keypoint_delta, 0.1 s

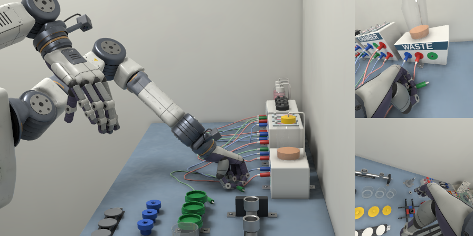R -174 269 1055, 0 100 0, 78 0 -62, 96, tips 15 -12 123, 21 106 124, 4 106 125, -13 107 122, -28 104 102. L 138 618 1556, 17 95 -26, -85 1 -53, 0, tips 18 -37 106, 19 -53 108, 6 -44 70, -10 -40 62, -21 -39 56. Base. Camera 614, -1 25 97, 100 5 0

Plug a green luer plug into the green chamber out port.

R500500500 L500502500498501500498501500t501496498i501505498m500500497r500500497l500500499
